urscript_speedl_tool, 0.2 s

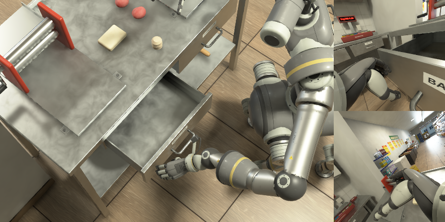R -50 1217 937, -56 21 -80, -83 -12 55, 81, tips 13 -10 103, 18 89 104, 3 90 105, -11 90 102, -24 88 86. L -68 1656 549, -41 85 33, 84 21 49, 52, tips 12 -7 105, 17 -70 105, 3 -72 105, -11 -72 102, -23 -74 92. Camera 1704, -4 91 42, 100 4 0

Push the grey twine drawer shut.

speedl(in_tool([0.000, 0.000, 0.000, 0.00, 0.00, 0.00]), a=5) # right
rq_move(0) # right
set_thumb([0.000, 0.000, 0.000]) # right
set_index([0.000, 0.000, 0.000]) # right
set_middle([0.000, 0.000, 0.000]) # right
set_ring([0.000, 0.000, 0.000]) # right
set_little([0.000, 0.000, 0.000]) # right
speedl(in_tool([0.191, -0.081, 0.126, 0.00, 0.00, 0.00]), a=5) # left
rq_move(90) # left
set_thumb([0.000, 0.000, 0.000]) # left
set_index([0.000, 0.000, 0.000]) # left
set_middle([0.000, 0.000, 0.000]) # left
set_ring([0.000, 0.000, 0.000]) # left
set_little([0.000, 0.000, 0.000]) # left
